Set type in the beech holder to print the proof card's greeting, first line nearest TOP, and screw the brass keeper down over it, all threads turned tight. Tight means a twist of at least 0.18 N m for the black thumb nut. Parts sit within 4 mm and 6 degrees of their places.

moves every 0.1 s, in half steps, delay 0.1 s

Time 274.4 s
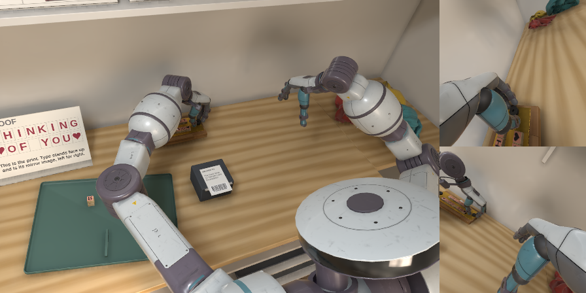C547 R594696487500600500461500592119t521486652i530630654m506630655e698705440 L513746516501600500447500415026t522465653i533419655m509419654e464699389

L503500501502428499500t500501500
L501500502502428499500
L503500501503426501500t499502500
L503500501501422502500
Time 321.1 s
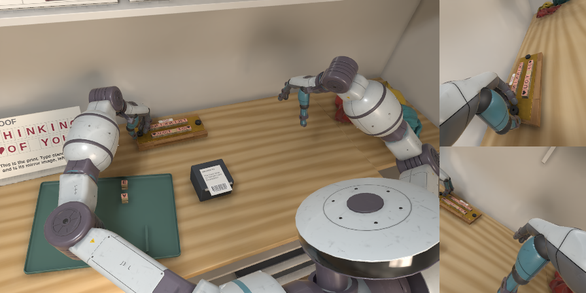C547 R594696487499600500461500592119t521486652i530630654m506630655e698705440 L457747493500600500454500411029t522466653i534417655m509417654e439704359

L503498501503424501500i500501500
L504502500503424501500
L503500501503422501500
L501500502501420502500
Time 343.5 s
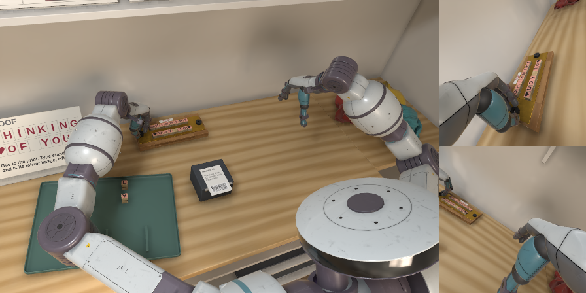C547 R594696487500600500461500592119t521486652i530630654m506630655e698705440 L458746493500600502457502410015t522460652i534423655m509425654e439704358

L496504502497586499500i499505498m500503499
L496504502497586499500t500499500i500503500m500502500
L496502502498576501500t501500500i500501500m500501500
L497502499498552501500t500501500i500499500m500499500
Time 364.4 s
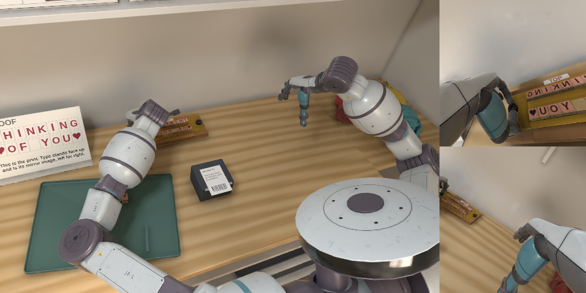C547 R594696487500600500461500592119t521486652i530630654m506630655e698705440 L457751493495600505563507423008t527462633i528423635m508445579e445723360

L503502501
hold
hold
L503502501499514498500
L501502502500526500500
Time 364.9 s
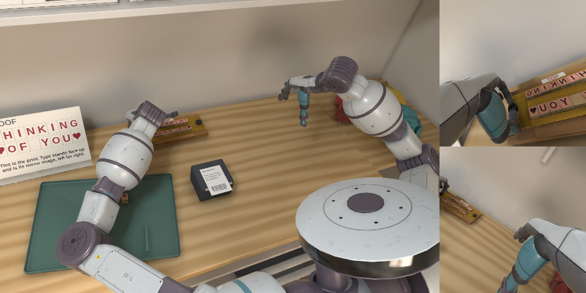C547 R594696487500600500461500592119t521486652i530630654m506630655e698705440 L457751493496600506560507420008t527462633i528423635m508444578e444723359

L501502502500542500500
L500502500500550500500e480490474
L500502500500546500500
L500504500500536500500
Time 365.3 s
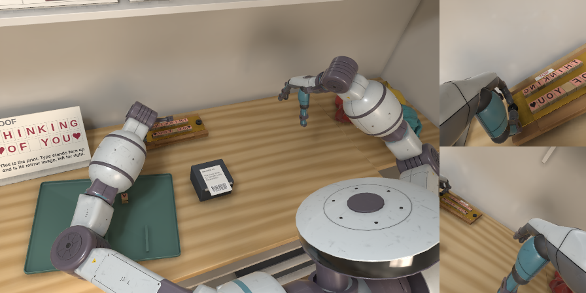C547 R594696487500600500461500592119t521486652i530630654m506630655e698705440 L457751493498600506538507408008t528462633i528423635m508444578e442722355

L500504500500522500500
hold
hold
L502504499500514500500
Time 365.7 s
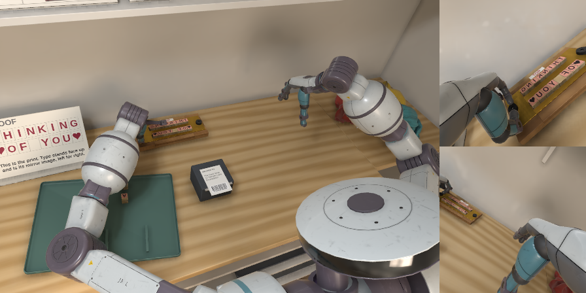C547 R594696487500600500461500592119t521486652i530630654m506630655e698705440 L457751493498600507523507403008t529462633i528423635m508444578e440721353

L500504500500528500500
L501504502500544500500
L501504502500552500500
L500504500500548500500
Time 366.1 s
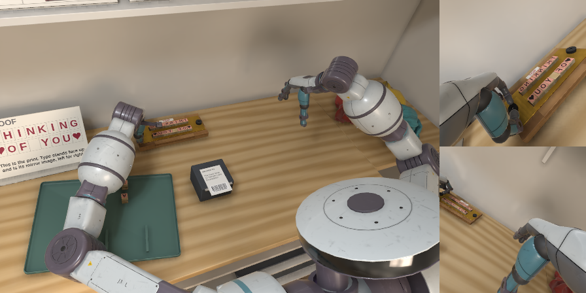C547 R594696487500600500461500592119t521486652i530630654m506630655e698705440 L457751494500600507507507400008t530462633i528423635m508444578e440721353

L502504499500538500500t493483491i502519489
L502504499500522500500
hold
hold
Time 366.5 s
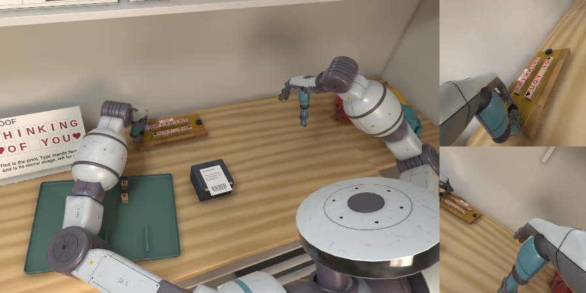C547 R594696487500600500461500592119t521486652i530630654m506630655e698705440 L458751494501600507482507402009t530463634i526423635m508444578e441721354

Lt497486494i503515493
Lt498495498i501505498
Lt500501500i500499500
L496506497497502499500
Lt500502500i500499500
Li500499500
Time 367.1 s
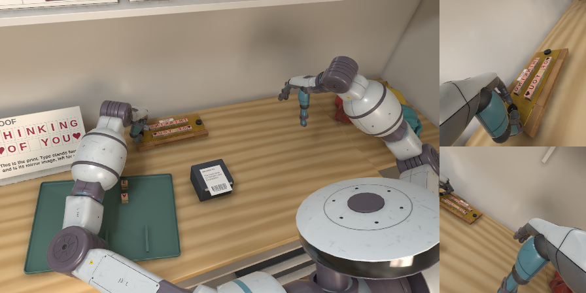C547 R594696487500600500461500592119t521486652i530630654m506630655e698705440 L458751494502600507480507402010t530463634i526422635m508444578e441721354

Lt500504500i499497500
Lt498506500i498492500m500501504
Lt496505500i498491501m500502509
Lt495503500i499494501m500502509
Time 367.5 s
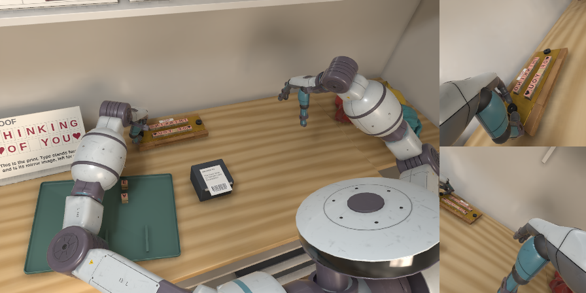C547 R594696487500600500461500592119t521486652i530630654m506630655e698705440 L457752494502600506480507402017t529468633i526417635m508445581e441721354

L498500501500496500500t495501500i500499500m500501509
L500498500500478500500t495501500m500500506e492492493
L504498498500456500500t497500500
L505496497501432502500t500499500i500501500m500499502e512534501
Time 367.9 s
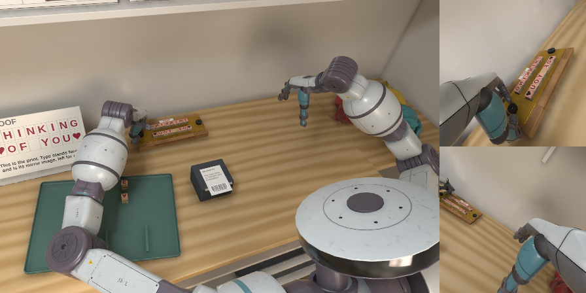C547 R594696487500600500461500592119t521486652i530630654m506630655e698705440 L457752494501600506490506401019t523470633i525414635m508446591e440720354

L508498498501418502500t501500500e537564520
L506502499500406500500
L503500501499398503500t501500500
L502498499499402503500
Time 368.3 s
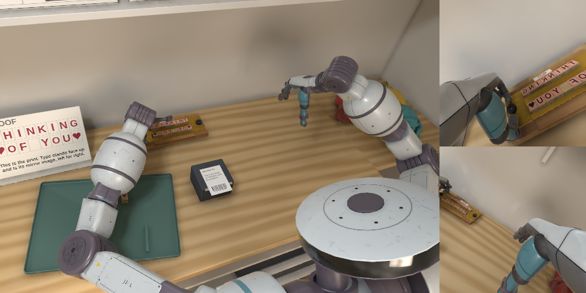C547 R594696487500600500461500592119t521486652i530630654m506630655e698705440 L458751493499600506548506413019t524470633i525414635m508445593e445728357

L504498498500420504500e539490561
L502500499498444505500
L502502499497472504500
Lt500497500i500503500
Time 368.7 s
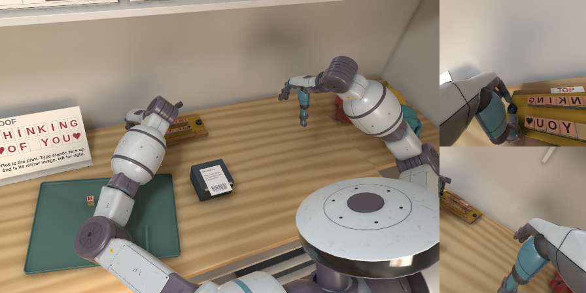C547 R594696487500600500461500592119t521486652i530630654m506630655e698705440 L458751493495600505585507447019t524469633i525414635m508445593e452728367

Lt500494500i501506500
L500502500t500490500i501509500
Lt500490500i501510500
Li500499500
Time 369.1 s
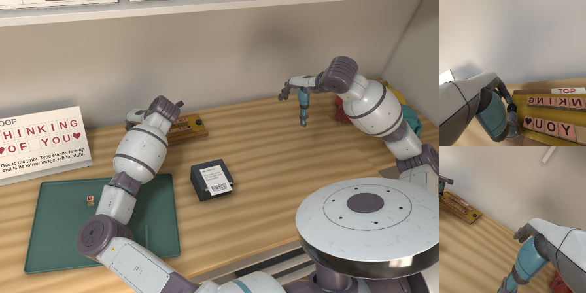C547 R594696487500600500461500592119t521486652i530630654m506630655e698705440 L458752493495600504585506448009t524462633i526421635m508445593e454728368

Lt500504499i500502499
Lt501497496i502510495m500500497
Lt502490493i504518491m500501496
Lt502485493i504518491
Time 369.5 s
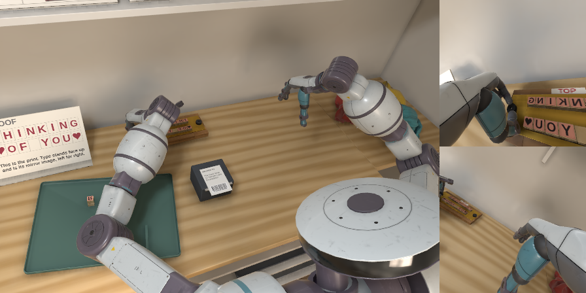C547 R594696487500600500461500592119t521486652i530630654m506630655e698705440 L458752493495600504585507448008t525462632i526423635m509445591e454728369

Lt501484493i503519491m500500496
Lt501482492m500500496
Li502520490m500500496
Lm500500496
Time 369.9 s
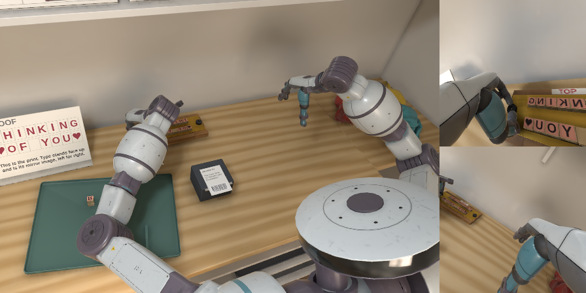C547 R594696487500600500461500592119t521486652i530630654m506630655e698705440 L458752493495600504585506448007t524462633i526423635m509446586e454728369

L502502499500506500500
L502502499500516500500m500500496
L500502500500528500500
L501502502500542500500m500499497e472496465
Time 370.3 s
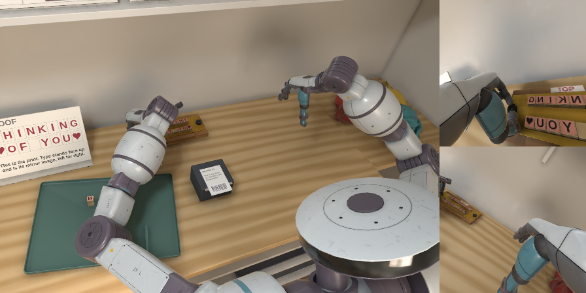C547 R594696487500600500461500592119t521486652i530630654m506630655e698705440 L458751493495600504581507442007t526462633i526423636m509446581e453728367

L501502502500546500500
L501502502500540500500
L502504504502528499500
L504504503
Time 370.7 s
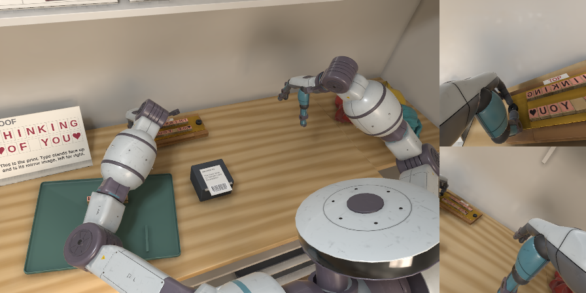C547 R594696487500600500461500592119t521486652i530630654m506630655e698705440 L457751493496600505563506422008t529463633i526424636m509445579e448728361

L504504503500506500500
hold
Lt496481491m500499499
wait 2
L504504503500516500500
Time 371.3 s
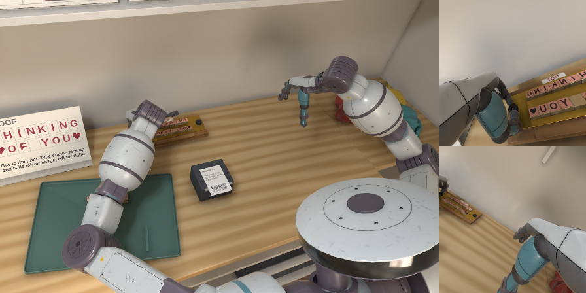C547 R594696487500600500461500592119t521486652i530630654m506630655e698705440 L457751493496600505561507421009t529463633i526423636m509444578e447728360

L504504503500528500500
L503504501500544500500
L501504502500552500500t495482491i504520489e478490473
L503504501500548500500
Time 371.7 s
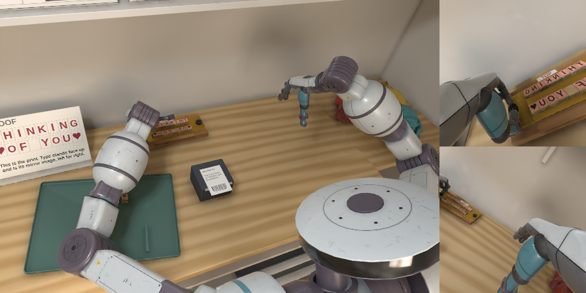C547 R594696487500600500461500592119t521486652i530630654m506630655e698705440 L457751493497600506542507410008t528462633i526423636m509444578e445727357

L503506501500536500500
L504506500499522498500
L504506500
hold
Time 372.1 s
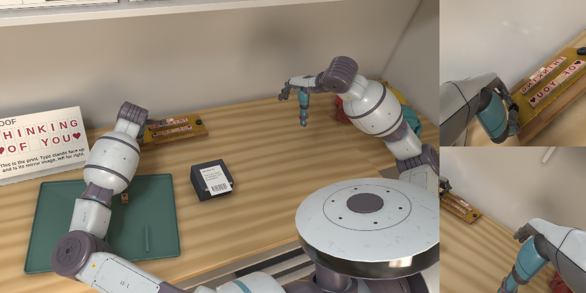C547 R594696487500600500461500592119t521486652i530630654m506630655e698705440 L457751493499600506523506403007t526461633i526423636m509444578e442726354

hold
Lt498491497i502511495
Lt500501500i500501500
Li500499500
hold
Lt500502500i500499500
Lt500502500i500499500
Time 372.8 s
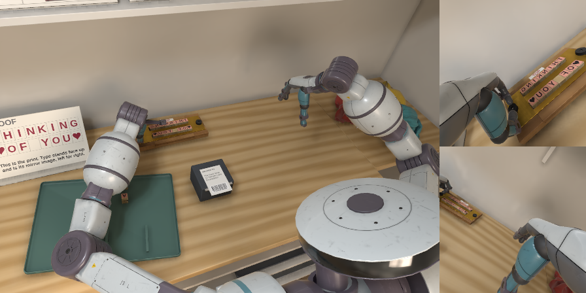C547 R594696487500600500461500592119t521486652i530630654m506630655e698705440 L457751493499600506522506403009t526462633i526422636m509444578e442726354

Lt500506500i499495500m500500501
Lt499508501i499491499m500501506
Lt499505501i499491499m500500507
Lt498502501i499496500m500500507
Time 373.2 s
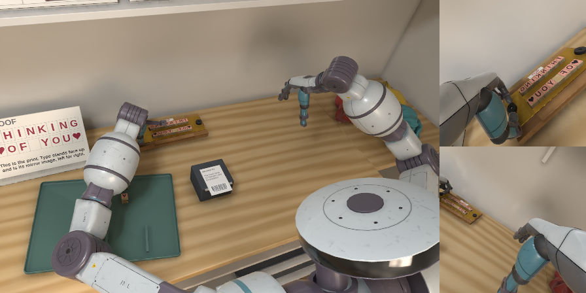C547 R594696487500600500461500592119t521486652i530630654m506630655e698705440 L457752493499600506522506403017t526467633i525417636m509444580e442726354

Lt498501500i500501500m500500507
L498496501t498501500i500502500m500501506
L500492500m500501505
L502484499
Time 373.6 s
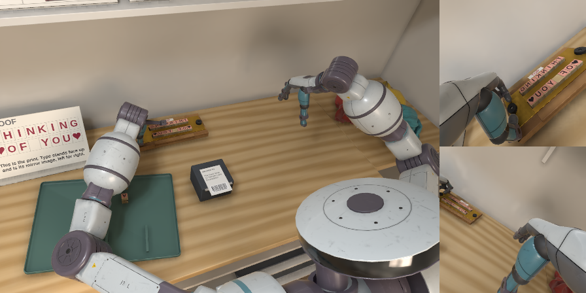C547 R594696487500600500461500592119t521486652i530630654m506630655e698705440 L457751493499600506522506403020t524470633i525414635m509445590e442726354

L507470496
L517448494500496500500t501500500m500500501
L538442486500490500500
L567454473500482500500
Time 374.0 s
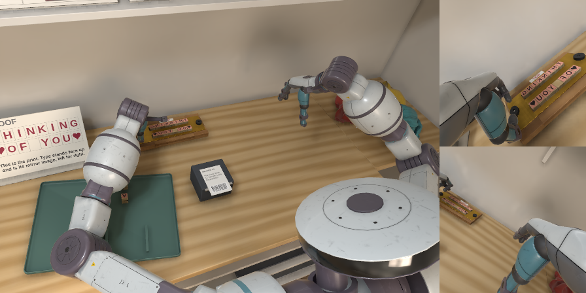C547 R594696487500600500461500592119t521486652i530630654m506630655e698705440 L459745492499600506523506403020t524470633i525414635m508446592e442724355

L593476472498474501500e511500517
L613492475498466501500e527506536
L620498490498462501500e544508558
L618500509498460501500e561508579
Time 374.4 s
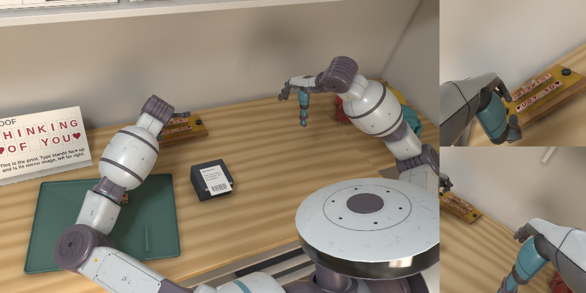C547 R594696487500600500461500592119t521486652i530630654m506630655e698705440 L476739487498600506539507408020t524470633i525414635m508446593e444724359

L612502532498458501500e577502596
L602502552498458501500e593494606
L592502573498458501500e608486610
L581500592499460503500e619474610
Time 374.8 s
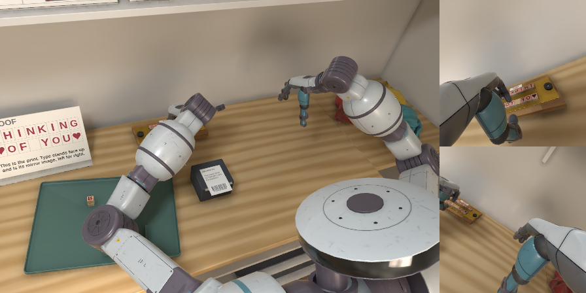C547 R594696487500600500461500592119t521486652i530630654m506630655e698705440 L498739492497600505564506424020t524470633i525414635m508446593e459725377

L567506594499466503500e614472595
L548514588499472503500e603474576
L530522565501480502500e576484550
L515522539504488503500
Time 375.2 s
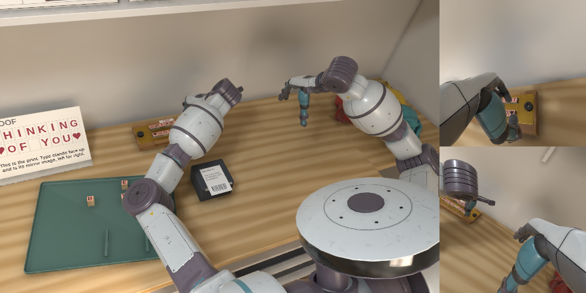C547 R594696487500600500461500592119t521486652i530630654m506630655e698705440 L512740511496600503581505442020t524470633i525414635m508446593e482719396

L504516518
hold
hold
L500502500500500500500
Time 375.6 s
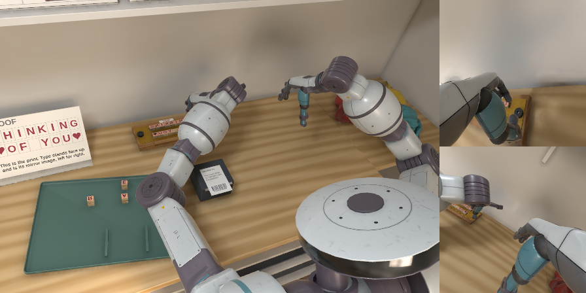C547 R594696487500600500461500592119t521486652i530630654m506630655e698705440 L514743516494600504584507447020t524470633i525414635m508446593e488719400

hold
hold
hold
L499508503t500499500i500501500
L500516504
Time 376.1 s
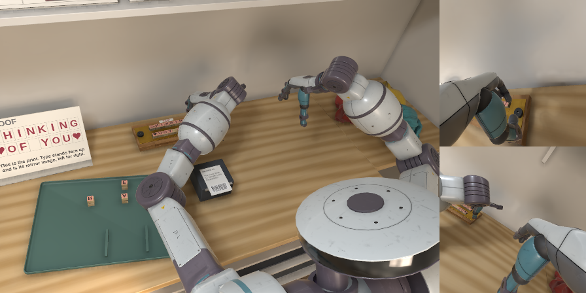C547 R594696487500600500461500592119t521486652i530630654m506630655e698705440 L514743516494600504584507447020t524470633i525414635m508446593e488719400

L502524504
L501526502
L501526502
L500522500
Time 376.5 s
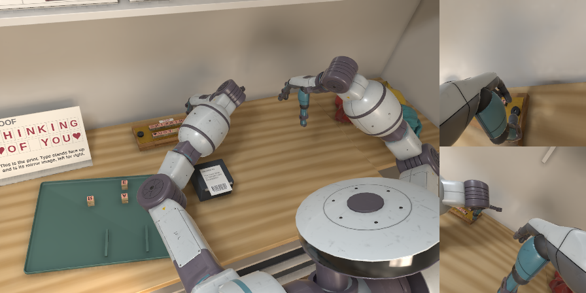C547 R594696487500600500461500592119t521486652i530630654m506630655e698705440 L514748517494600503584507447019t525469633i525415635m508446593e489721400

L500516500
L500512500
hold
L500504500
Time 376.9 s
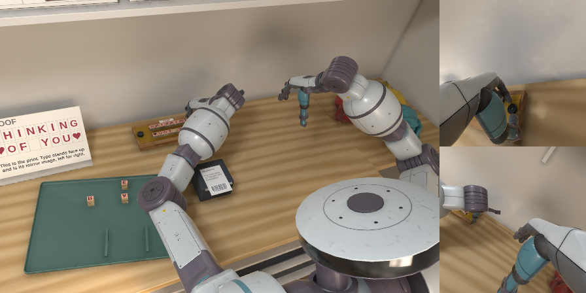C547 R594696487500600500461500592119t521486652i530630654m506630655e698705440 L514751517494600504584507447019t525469633i525415635m508446593e489723399

Lt499499500i500502500
Lt500495500i501505500
Lt500492500i501508500
Lt500490500i501510500
Lt500492500i500502500
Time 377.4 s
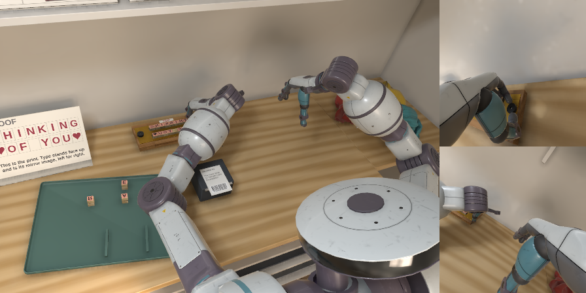C547 R594696487500600500461500592119t521486652i530630654m506630655e698705440 L514752517494600504584507447012t524465633i526419635m508446593e489723399

Lt500501499i501503498
Lt501495496i502510495m500500497
Lt501489493i503517491m500501496
Lt501485493i503518491
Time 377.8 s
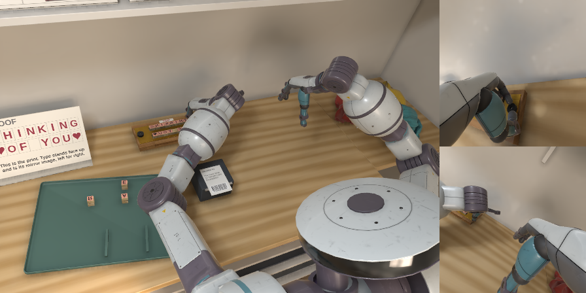C547 R594696487500600500461500592119t521486652i530630654m506630655e698705440 L514752517494600504584507447008t525462633i526422635m509446592e489723399

Lt502483492i504519491m500500496
Lt502482492m500500496
Lm500500496
Lm500500496
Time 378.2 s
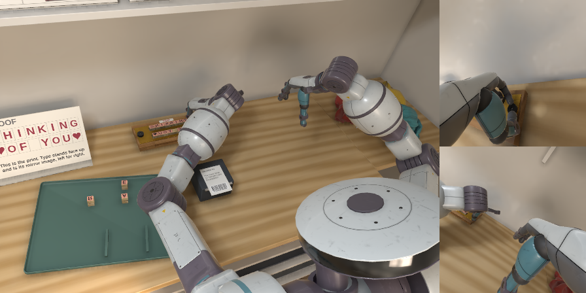C547 R594696487500600500461500592119t521486652i530630654m506630655e698705440 L514752517494600503584507447007t524462633i530424635m509446587e489723399

L504502500500504500500
L504502500500512500500t504482491m500500496
L503502501500524500500
L501502502500538500500m500499497e459504476
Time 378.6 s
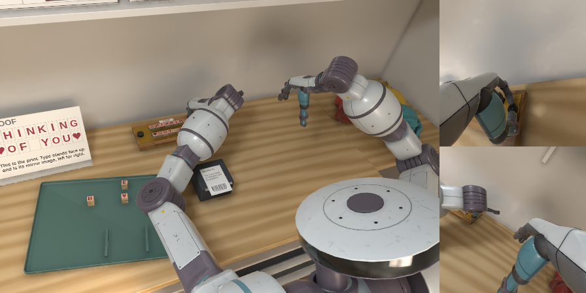C547 R594696487500600500461500592119t521486652i530630654m506630655e698705440 L513751517494600504583507444006t523462633i531424635m509446582e488723398

L500502500500546500500
L500502500500542500500
L503502501499532498500
L503502501501518497500t504482491m500499499
